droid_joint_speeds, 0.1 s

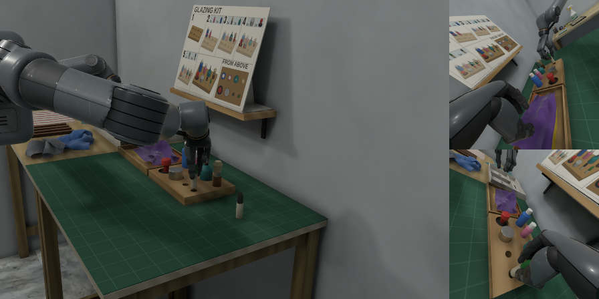R joints 48 73 -66 120 66 -40 15, 537 -145 84, -2 1 -100, 67 74 -1, 10, tips 17 31 124, 24 57 124, 6 58 125, -13 42 58. L joints 4 64 -2 117 94 -57 -33, 528 272 147, 15 -21 -97, -55 79 -25, 28, tips 17 -24 123, 26 -69 125, 6 -69 124, -13 -40 66. Torso joints 650. Base. Camera -39 -1109 531, 55 77 -32, 82 -56 5

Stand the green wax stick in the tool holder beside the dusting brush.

[-0.02, 0.00, 0.00, 0.01, -0.03, 0.01, 0.02, 1.00, 0.000, 0.000, 0.000, 0.000, 0.000, 0.000, 0.000, 0.000, 0.000, 0.000, 0.000, 0.000, 0.00, 0.00, 0.00, 0.00, 0.00, 0.00, 0.00, 0.70, 0.000, 0.000, 0.000, 0.000, 0.000, 0.000, 0.000, 0.000, 0.000, 0.000, 0.000, 0.000, 0.000, 0.000, 0.000, 0.00]
